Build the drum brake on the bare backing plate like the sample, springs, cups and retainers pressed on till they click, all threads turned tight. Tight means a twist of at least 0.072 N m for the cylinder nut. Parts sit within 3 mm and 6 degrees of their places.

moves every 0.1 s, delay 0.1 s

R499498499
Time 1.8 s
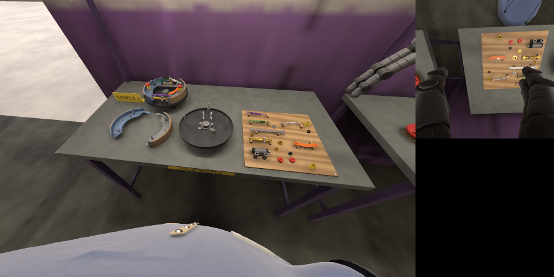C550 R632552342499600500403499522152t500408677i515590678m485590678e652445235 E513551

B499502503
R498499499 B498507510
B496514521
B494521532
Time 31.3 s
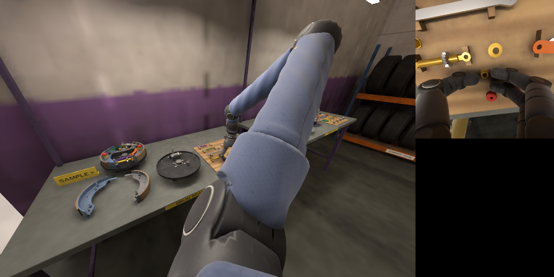C526 R536638449500600500595500531020t500478658i515520660m485520660e580478377 E424527

Ri500495500m500495500
R499500499t500503500i500495500m500495500
Rt500503500i500495500m500495500
Rt500499500i500499500m500495500
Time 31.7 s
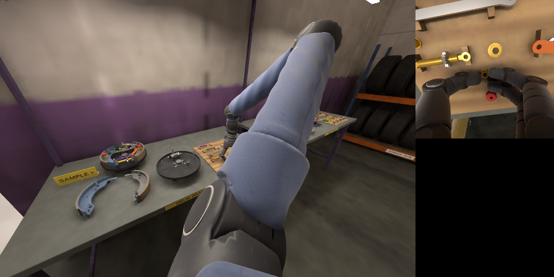C526 R536638449500600499595500531009t500483659i515515660m485514660e580478376 E424527

Rt500498500m500495500
Rm500495500
Rt500501500i500499500m500501500
Rt500503499i500498499m500500499
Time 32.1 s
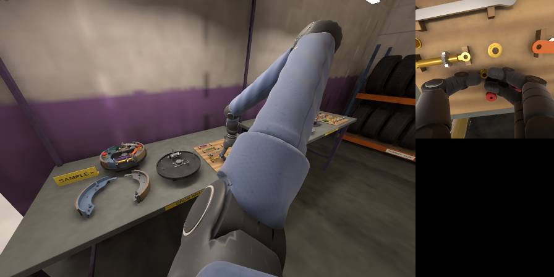C526 R536638449500600500595500531006t500482658i515514660m485508660e580478376 E424527

Rt500504499i500497499m500500499
hold
R500498499
R500490499
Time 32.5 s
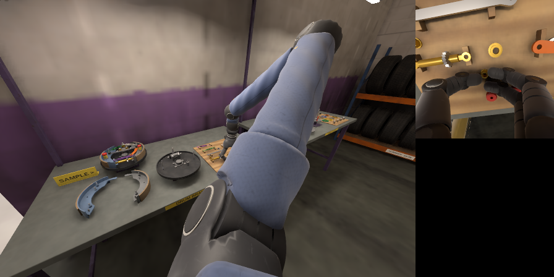C526 R536638449500600500595500531006t500484658i515515660m485509659e580478376 E424527

R498480499i500496499
R492470498500501501500
R483466496500502501500
R468468494500505500500e494494500
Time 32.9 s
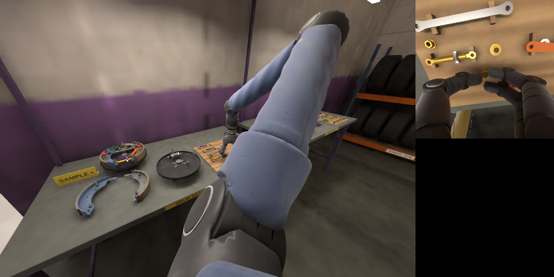C526 R533629448499600500595501530005t500484659i515515661m485509659e580474373 E424527

R453472492500509500500
R445474491499512500500
R442474490499513500500
R442474489500514500500
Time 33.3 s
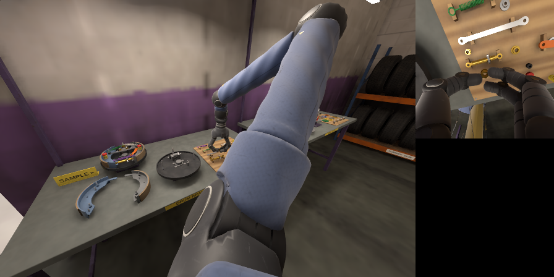C526 R514617445499600500599501517005t500484659i515515661m485509659e577471372 E424527

R442474489500516501500
R441477489499516501500e482509521
R440483489499516501500e478513526
R439490490500515500500e473515529
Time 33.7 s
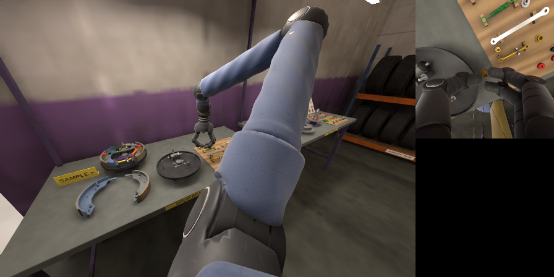C526 R489607441499600500600501494005t500484659i515515661m485509659e570471378 E424527

R438495489500514500500
R440498489500512501500
R446499490500511501500i500495498m500499500
R456503491500508501500
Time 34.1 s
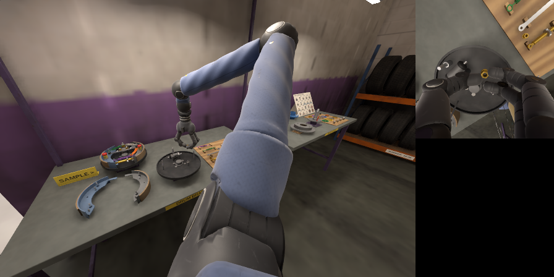C526 R463605436500600500596500474005t500484659i515515661m485509659e557477389 E424527

R466508492500505501500
R479513495500503501500
R491514497
R498508498
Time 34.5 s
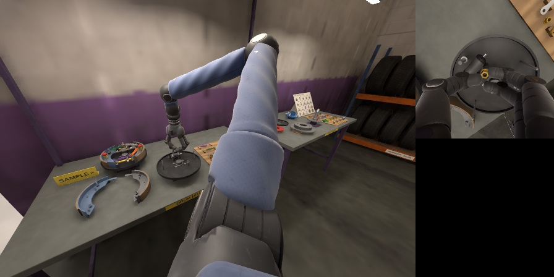C526 R450611434500600500594500466005t500484659i515514661m485508659e547484398 E424527

hold
hold
hold
R501499499
